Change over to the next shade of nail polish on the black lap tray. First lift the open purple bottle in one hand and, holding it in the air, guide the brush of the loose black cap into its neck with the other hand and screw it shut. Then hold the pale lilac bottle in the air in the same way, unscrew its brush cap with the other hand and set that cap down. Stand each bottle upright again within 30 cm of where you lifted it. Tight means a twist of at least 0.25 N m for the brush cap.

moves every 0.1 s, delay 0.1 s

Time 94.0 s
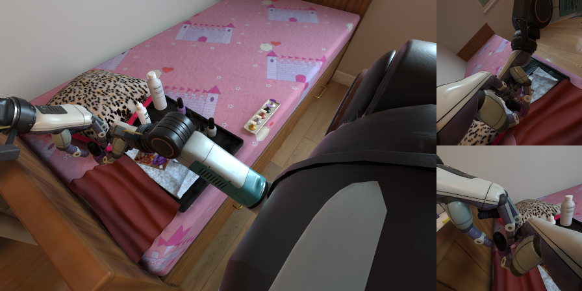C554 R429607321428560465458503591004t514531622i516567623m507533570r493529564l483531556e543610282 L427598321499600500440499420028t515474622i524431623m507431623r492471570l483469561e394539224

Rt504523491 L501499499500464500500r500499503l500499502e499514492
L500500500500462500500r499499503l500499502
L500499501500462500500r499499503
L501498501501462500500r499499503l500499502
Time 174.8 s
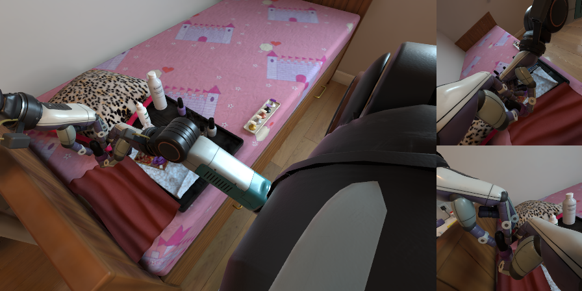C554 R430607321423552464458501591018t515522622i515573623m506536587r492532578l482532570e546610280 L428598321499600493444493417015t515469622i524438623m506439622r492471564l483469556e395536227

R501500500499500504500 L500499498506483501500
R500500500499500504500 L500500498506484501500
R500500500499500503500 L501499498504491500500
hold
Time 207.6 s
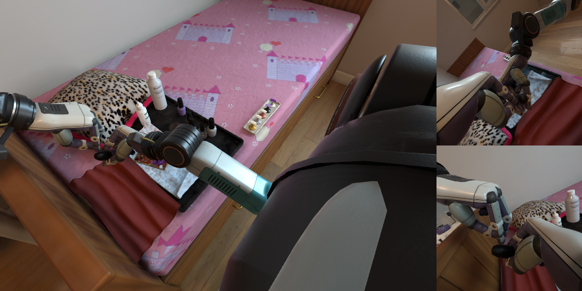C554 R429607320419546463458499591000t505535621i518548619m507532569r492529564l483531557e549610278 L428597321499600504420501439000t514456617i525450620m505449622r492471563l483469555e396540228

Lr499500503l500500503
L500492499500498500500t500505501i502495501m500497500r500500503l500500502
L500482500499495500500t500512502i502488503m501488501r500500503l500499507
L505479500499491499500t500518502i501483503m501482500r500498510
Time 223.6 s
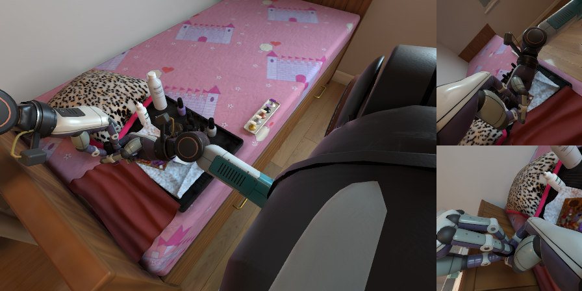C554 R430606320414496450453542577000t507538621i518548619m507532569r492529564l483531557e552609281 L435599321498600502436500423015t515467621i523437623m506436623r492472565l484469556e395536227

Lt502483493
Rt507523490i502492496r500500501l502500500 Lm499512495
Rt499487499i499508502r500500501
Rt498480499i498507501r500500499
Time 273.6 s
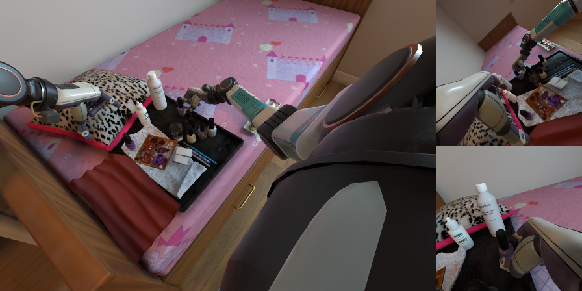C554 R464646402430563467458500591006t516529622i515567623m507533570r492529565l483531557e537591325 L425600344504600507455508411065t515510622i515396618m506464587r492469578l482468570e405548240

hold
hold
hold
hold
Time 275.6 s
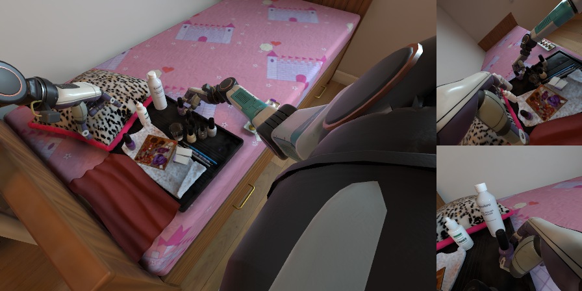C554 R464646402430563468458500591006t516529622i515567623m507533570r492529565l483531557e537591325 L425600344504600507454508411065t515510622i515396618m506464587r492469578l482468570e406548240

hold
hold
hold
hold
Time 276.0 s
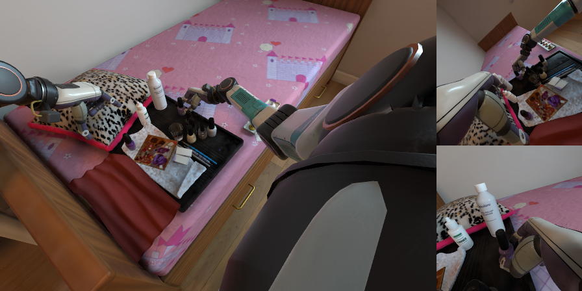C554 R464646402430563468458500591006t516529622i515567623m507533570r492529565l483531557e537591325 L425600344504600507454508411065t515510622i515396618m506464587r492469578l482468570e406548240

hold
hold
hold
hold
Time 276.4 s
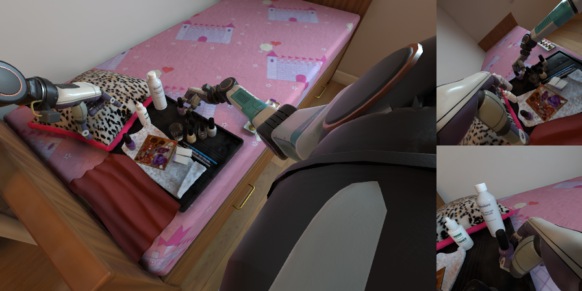C554 R464646402430563468458500591006t516529622i515567623m507533570r492529565l483531557e537591325 L425600344504600507454508411065t515510622i515396618m506464587r492469578l482468570e406548240

hold
hold
hold
hold
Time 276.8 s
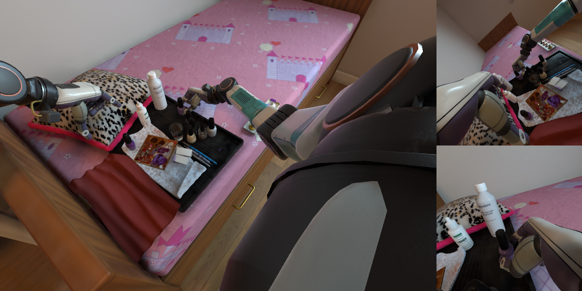C554 R464646402430563468458500591006t516529622i515567623m507533570r492529565l483531557e537591325 L425600344504600507454508411065t515510622i515396618m506464587r492469578l482468570e406548240

hold
hold
hold
R500492499 L500497496500505501500t500496500i500503501
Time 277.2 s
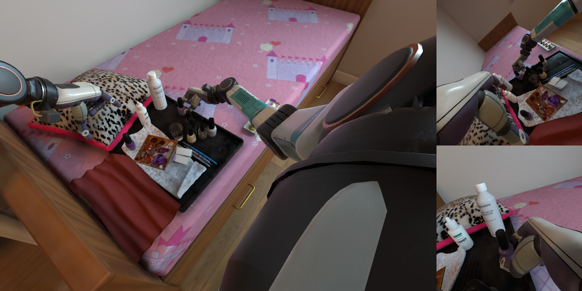C554 R464646402430563468458500591006t516529622i515567623m507533570r492529565l483531557e537591325 L425600344504600507454508411065t515510622i515396618m506464587r492469578l482468570e406548240

R500485499 L501494492500510501500t500493500i500506502
R500476500 L501492491500512501500t500490500i500509503
R500470500t501522493i504477494r500500498l501500500 L501493491499513501500t500490500i500510503
R500462499 L502493491499514500500t500490499i499510502
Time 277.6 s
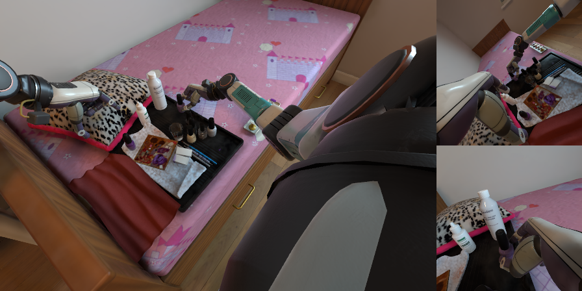C554 R464640402430563468458500591006t516529622i515567623m507533570r492529565l483531557e542591325 L425598342504600507444508418056t515503622i515402620m506464587r492469578l482468570e405548239

R499456496 L503492491500514500500t500490500i499511502
R496455487 L503492491500513501500t500490500i500511501
R490460477 L502492491499513501500t500492500i500511501
R484473466t504522492 L500492491499513501500t500493500i500511500
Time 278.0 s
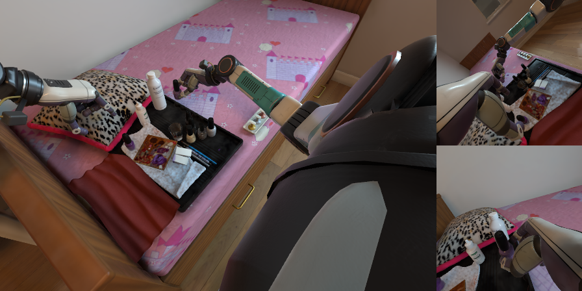C554 R463622400430563468458500591006t514529622i517567623m507533570r492529564l483531556e552588325 L426595338504600506428507431037t515492622i515415623m506464587r492469578l482468570e406548240

R481485457 L500492491499513501500t500495500i500505500
R480491453 L502492491499513501500t500495500e501492504
R480493453 L502492492500513501500t500494500i500502500
R480494453 L502492491500513501500t500496500i500502500
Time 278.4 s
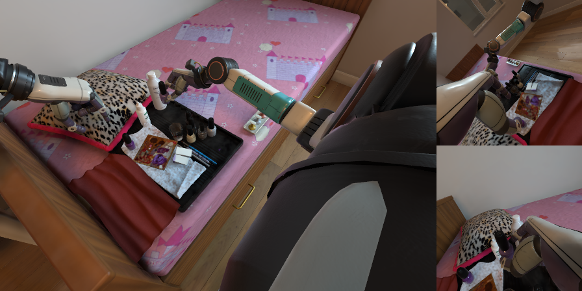C554 R455614382430564468458500591006t514529622i517567623m507533570r492529564l483531556e560590320 L426591334503600503415505447025t515484622i515424623m506464587r492469578l482468570e406545242

R481495454t505522492 L503492491499513501500t500499499i500507499m500500499r500500499
R481495454 L502492492499513501500t500503500i499501500m501500500r499500500
R481494454 L502493492499513501500t501500500i499502500
R480494453 L502493491499513501500t501496500m500500501
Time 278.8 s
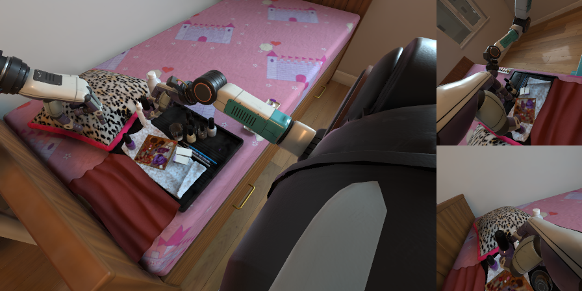C554 R446612362430563468458500591006t515529622i517567623m507533570r492529564l483531556e559596311 L427588330502600503406503466020t515481622i515428623m506464586r491469578l482468570e407543244

R480494453 L502492491499513501500t501491498i501507499m500501499r500500498l501500500
R480494453 L502492491500513501500t500499500i501500500m499500500r501500500l501500501
R481494455 L502492491500514501500t499500500i501500500
R482495459 L502492491499514501500t500493499i501506499m500500499r500500498l501500499
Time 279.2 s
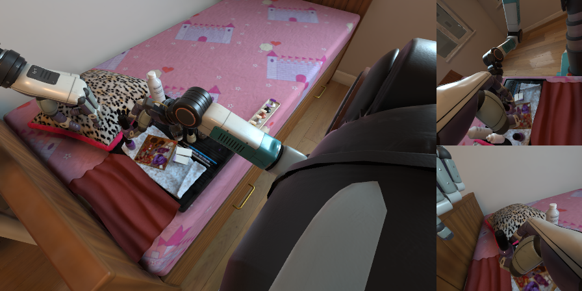C554 R438609341429563468458500591006t516528622i517567623m507533570r492529564l483531556e553604299 L428585326501600502401502485013t516476621i515431622m506464586r491469578l482468570e408541246

R484496464 L502493492499513501500t501484496i502516497m501502496r500501496l501501496
R488496470 L502493492499513501500t500499500i499498500m501500500r500500499l500499500e503491503
R491496477 L502493492499512501500t499506501i498491501m500499502r500500501l500499502
R495498488 L501495495500507501500t499510503i498488502
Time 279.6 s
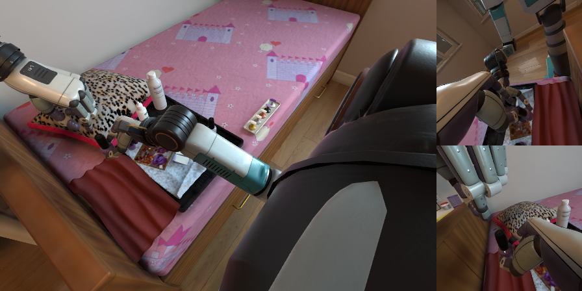C554 R431607325430563468458500591006t516528622i517567623m507533570r492529564l483531556e546609289 L429582322500600501400500506000t516467619i517440621m507465584r492469576l482469568e410538248

L500499498500502500500t500505501
hold
hold
hold
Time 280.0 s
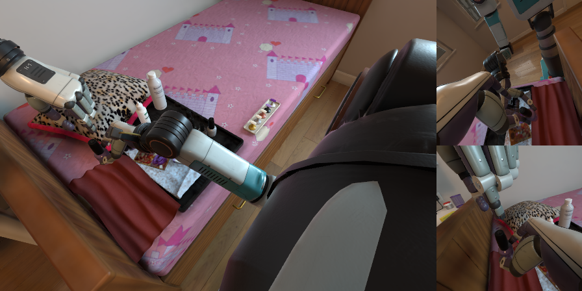C554 R429607322430563468458500591006t516528622i517567623m507533570r492529564l483531556e545609287 L429581321500600500401500513016t515477622i515428623m506463587r492469578l482468570e410537249

Rt505523492i502478494
hold
hold
Rt502522491
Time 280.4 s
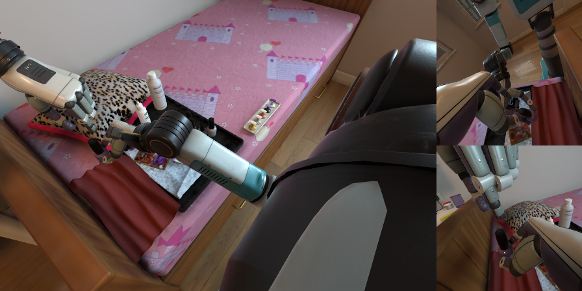C554 R429607322430563468458500591006t518529622i515567623m507533570r492529564l483531556e545609287 L429581321500600500401500512016t515477622i515428623m506463587r492469578l482468570e410537249

hold
hold
Rt500522492
R500500500
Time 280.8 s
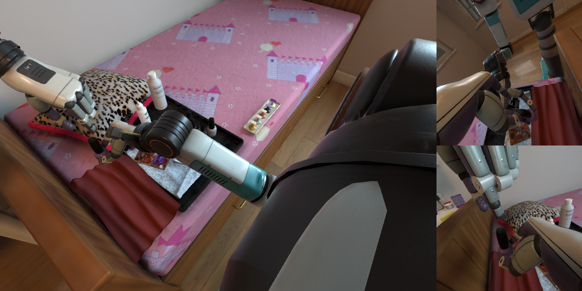C554 R429607322430563468458500591006t519529622i515567623m507533570r492529564l483531556e545609287 L429581321500600500401500512016t515477622i515428623m506463587r492469578l482468570e410537249

L501499500
R501499500
hold
hold
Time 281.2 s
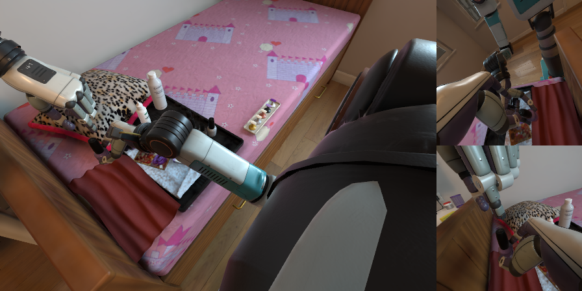C554 R429607322430563468458500591006t518529622i515567623m507533570r492529564l483531556e545609287 L429581321500600500401500513016t515477622i515428623m506463587r492469578l482468570e410537249

hold
Rt500522492
hold
hold
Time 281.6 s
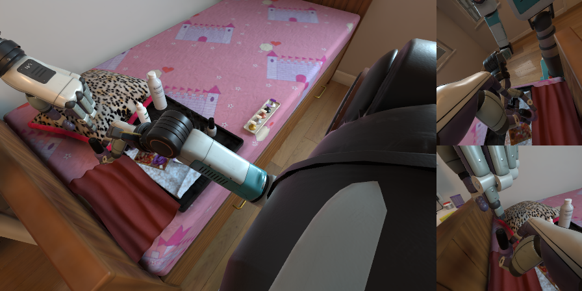C554 R429607322430563468458500591006t517529622i515567623m507533570r492529564l483531556e545609287 L429581321500600500401500513016t515477622i515428623m506463587r492469578l482468570e410537249

hold
hold
hold
hold
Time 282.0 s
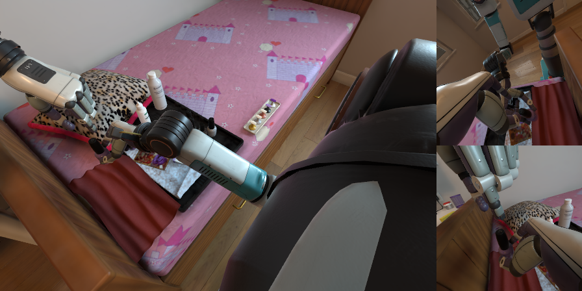C554 R429607322430563468458500591006t516529622i515567623m507533570r492529564l483531556e545609287 L429581321500600500401500513016t515477622i515428623m506463587r492469578l482468570e410537249

hold
hold
hold
hold
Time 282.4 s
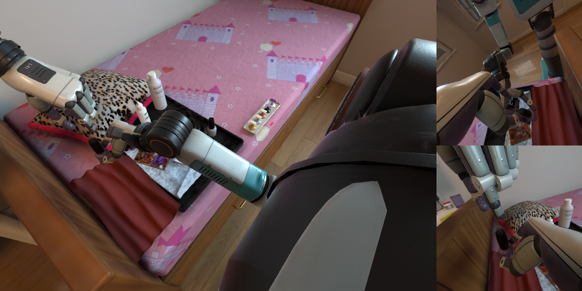C554 R429607322430563468458500591006t516529622i515567623m507533570r492529564l483531556e545609287 L429581321500600500401500513016t515477622i515428623m506463587r492469578l482468570e410537249

L499510501497500499500e506499507
L498521503495500498500e513501514
L498525504495500498500e516506514
L499525502497500499500e513510511
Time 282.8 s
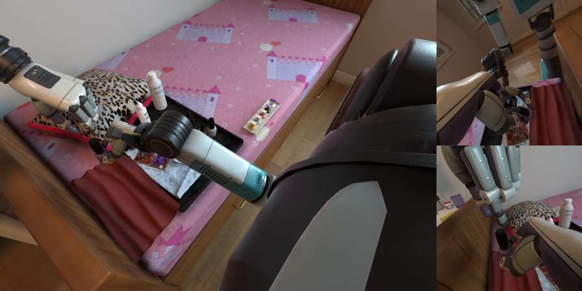C554 R429607322430563468458500591006t516529622i515567623m507533570r492529564l483531556e545609287 L428586322501600496401502513016t515477622i515428623m506463587r492469578l482468570e413537252

Rt500522492i504477494 L500522500498500500500e509510506
L501518499e505508503
R500499500 L501514499
L500511499
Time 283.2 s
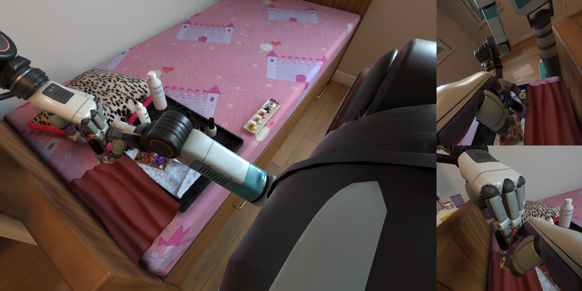C554 R429607322430563468458500591006t515529622i516567623m507533570r492529564l483531556e545609287 L428596322503600493401504512016t515477622i515428623m506463587r492469578l482468570e417541255

L500506499
Rt504521492
hold
hold
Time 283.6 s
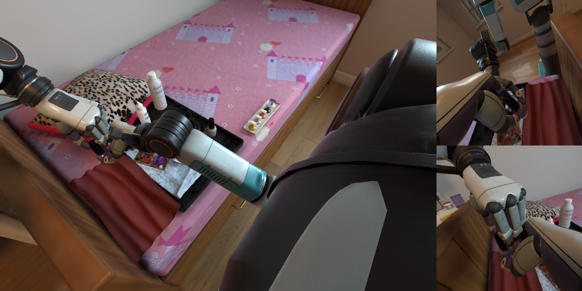C554 R429607322430563468458500591006t513529622i517567623m507533570r492529564l483531556e545609287 L428599322503600493401503513016t515477622i515428623m506463587r492469578l482468570e418543255

hold
Rt505522492
Rt507532485i505466487m500500501r500500499l501500502 Lt500497500i500506499
Rt509544473i508453475 L501499500500499500500t500495500i501508499
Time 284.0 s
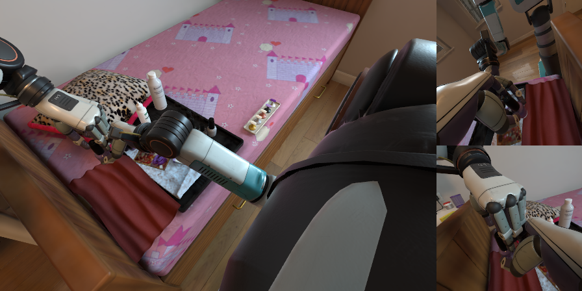C554 R429607322430563468458500591006t514529622i517567623m507533570r492529564l483531556e545609287 L428599322503600493401503512016t515477622i515428623m506463587r492469578l482468570e418543255

R500500500t508545472i509452474l501500501
R499500499t507547470i510452474 L499500500500498500500t500496500i500501500
Rt506545472m500500499 L499499499500498500500t500497500
R500499500t506543473i511448472 L500499499500498500500t500497500
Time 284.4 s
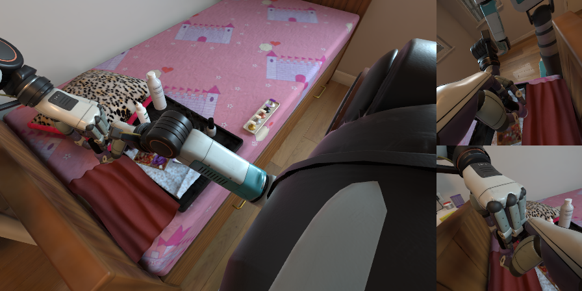C554 R429607322430563467458500591004t517531621i515569623m507533571r492529564l483531557e544609287 L428599322503600493401503511008t515472622i516435622m506463587r492469578l482468570e417543254

Lt500496500i500501500
L501500500500499500500t500496500i500501500
R501499500 L501500500500499500500t500501500
L501500500500498500500i500501500
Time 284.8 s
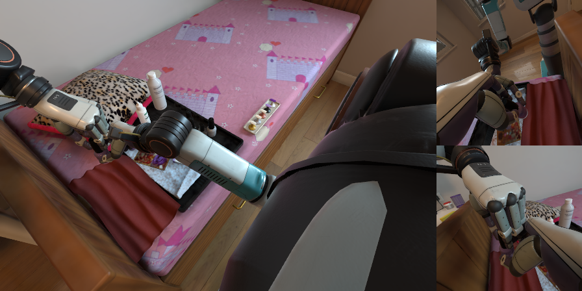C554 R429607322430563467458500591004t517532621i515569623m507533570r492529564l483531557e545609287 L428599322503600493400503508005t515469622i515434623m506463587r492469578l482468570e416543254

Rt505542474 L501500500500496500500
L500499500500492501500i500502500
L500499499500488501500i500502500
L500499499500487501500i500503500
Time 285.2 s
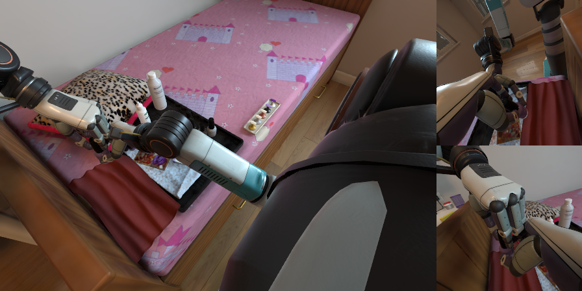C554 R429607322430563467458500591004t516532621i515569623m507533570r492529564l483531557e545609287 L428599322503600493400503501007t515471622i515435623m506463587r492469578l482468570e414544251

L500500500500487501500i501504499
L500500500500487500500t501492498i501508499m500501499r500500499
L500499499500487500500t503473489i504526491m500502496r500501496l501501498e488500487
L500499499500487501500t506458476i508541479l501501496
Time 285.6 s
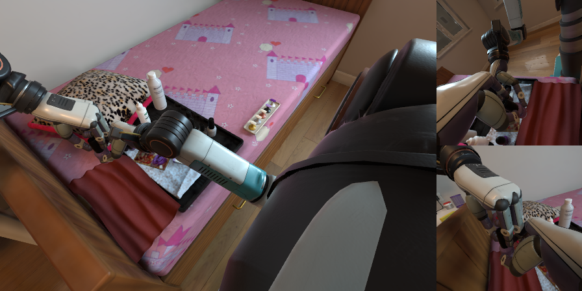C554 R429607322430563467458500591004t516532621i515570623m507533570r492529564l483531557e545609287 L428599322503600493402501481005t515471622i516438622m506463587r492469578l482468570e409546245

L500499500500488501500t508455471i509546472m500502496r500501496l502501496
L500500500500488501500t508456472i505547470m500502496r500501496l502501496
Rt505540476i512445471 L500499500500487501500t511457472i508547470m500502496r500501496l502500496
L500499500500487501500m500501496r500501496l501501496
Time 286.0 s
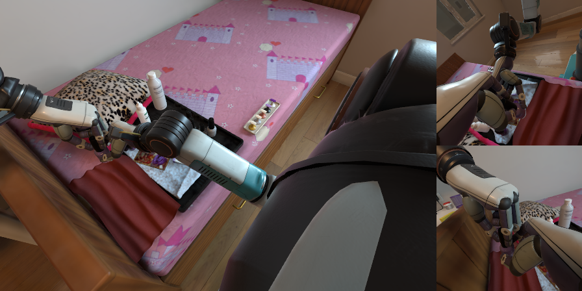C554 R429607322430563468458500591003t516534621i514571623m507533570r492529564l483531557e545609287 L428599322503600493407500462000t511466620i517439622m506466582r492470574l483469566e404545239

L500499500500487501500m500501496r500501496l501501496
Rt505538477i512444470 L500500501500487501500t515457471m500501496r500501496l500501496e492496490
L499499500500490501500t517457471i509546471m501501496r500501496
L499498500500495500500m501501496r500501496
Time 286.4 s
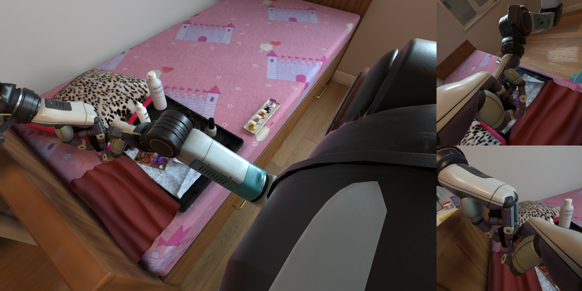C554 R429607322430563467458500591003t516535621i514572623m507533570r492529564l483531557e545609287 L429599322503600493417498445000t507465620i518440622m506468577r492471570l484470560e401545234

Lm500501496r500501496l500499499
hold
R501500499t505537478i512443470 Lt519457471m500500497r500500497l500499499
hold
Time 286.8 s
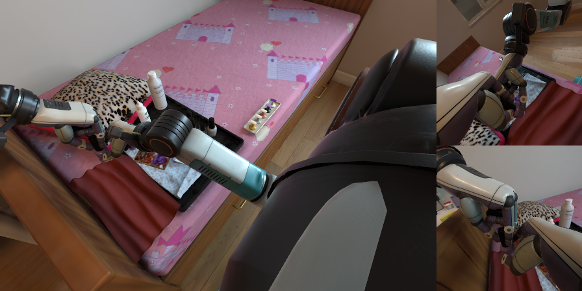C554 R429607322430563467458500591002t516535620i515572623m507533570r492529564l483531557e545609287 L429598322504600492419498441000t507465620i518440622m507469572r492472566l483470558e400544233

Lt520457470i510545471m500499498r500499498
hold
hold
L499499500500492501500t520456469i510545472r500499498
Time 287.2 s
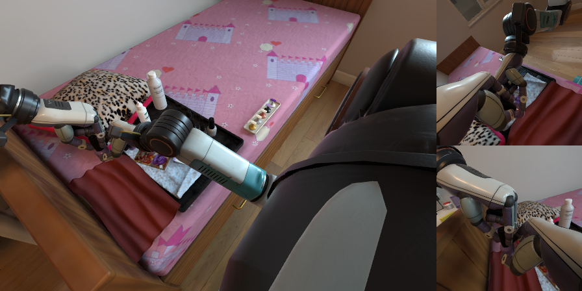C554 R429607322430563467458500591002t515535620i515572623m507533570r492529564l483531557e545609287 L429598322504600493419498441000t508465620i518440622m507468570r492472565l483469557e400544234

L499499500500486502500
L499499500501490501500
Rt506535479i511442469 Lt521456468
L498499501
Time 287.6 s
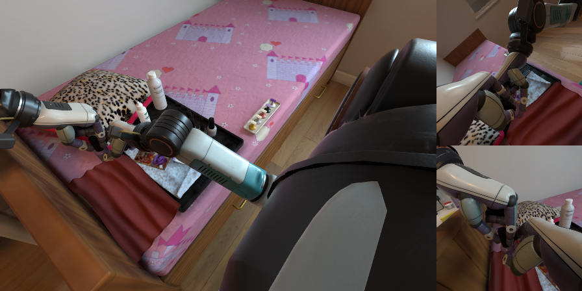C554 R429607322430563467458500591002t513536620i515573623m507533570r492529564l483531557e545609287 L429599322503600493427498432000t508465620i517440622m507468570r493471564l483469557e399544231

R501500499 L498499501500499501500
Rt509534480
hold
hold
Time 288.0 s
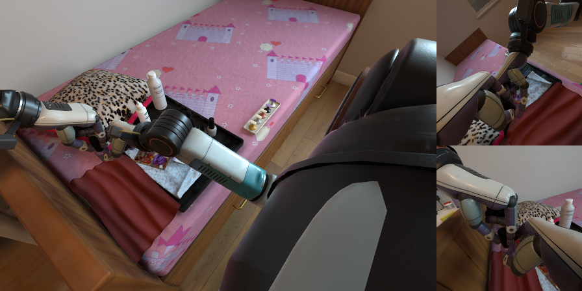C554 R429607322430563467458500591002t512536620i516573623m507533570r492529564l483531557e544609287 L429599322503600493427498431000t509465620i517440622m507468570r493471564l483469557e398544231

hold
L498499501500492501500
L498499501500486501500
L498498500500490501500
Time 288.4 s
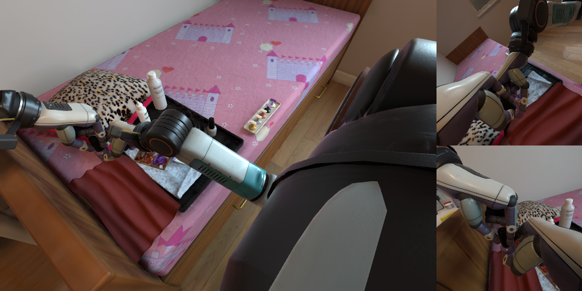C554 R429607322430563467458500591002t513536620i516573623m507533570r492529564l483531557e545609287 L429599322503600493430497428000t508465620i518440622m507468570r493471564l483469557e398544230

hold
hold
Rt511534481i511442470 L497499501
hold
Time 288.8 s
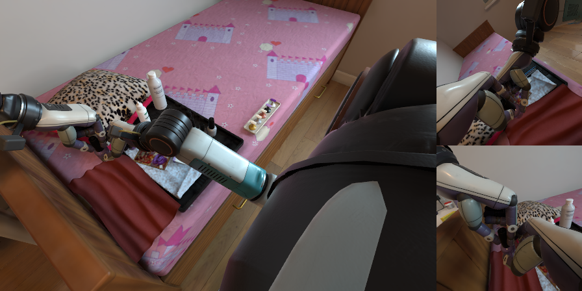C554 R429607322430563467457500590002t512536620i516573623m507533570r492529564l483531557e545609287 L429599321504600493436497423000t508465620i518440622m507468570r493471564l483469557e397543228

L497499501500497501500
L497499501500491501500
L498498501500487502500e496490495
L498498501500490502500
